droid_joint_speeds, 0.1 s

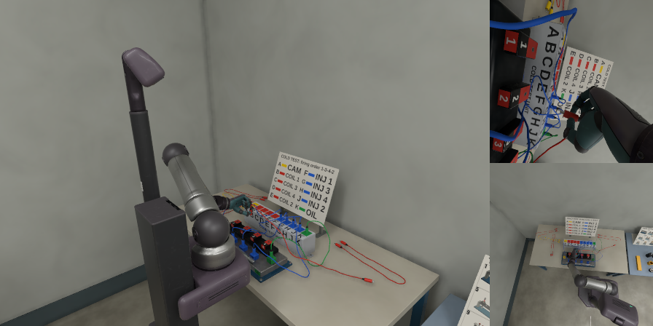R joints -82 62 -27 96 104 -52 -99, 478 317 185, 52 -74 -43, 84 54 10, 1, tips 18 35 105, 18 57 108, 6 45 63, -10 44 55, -22 42 51. Torso joints 806. Base. Camera -348 -735 903, 57 76 -32, 79 -61 -4

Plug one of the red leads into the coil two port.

[0.09, 0.14, 0.10, -0.28, 0.26, -0.04, -0.39, 1.00, 0.000, -0.021, 0.010, 0.000, 0.010, 0.010, 0.000, 0.000, 0.000, 0.000, 0.000, 0.000, 0.000, 0.000, 0.000, 0.000, 0.000, 0.000, 0.00]
